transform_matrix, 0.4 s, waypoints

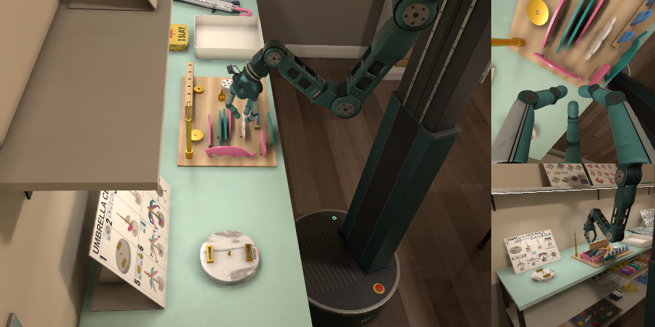R 430 -196 188, 0 0 -100, -96 27 0, 21, tips 0 -19 152, 16 9 153, -16 9 153. Base. Camera 920 864 1183, -30 -62 -72, -93 37 7
matrix: -0.273 -0.962 0.001 0.430 -0.962 0.273 -0.001 -0.196 0.001 -0.001 -1.000 0.188; gripper: 0.021; thumb: 0.000 -0.019 0.152; index: 0.016 0.009 0.153; middle: -0.016 0.009 0.153
base: 0.000 0.000 0.000

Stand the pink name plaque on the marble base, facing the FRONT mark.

matrix: -0.273 -0.962 0.001 0.431 -0.962 0.273 -0.003 -0.194 0.003 -0.001 -1.000 0.188
base: 0.000 0.000 -0.045
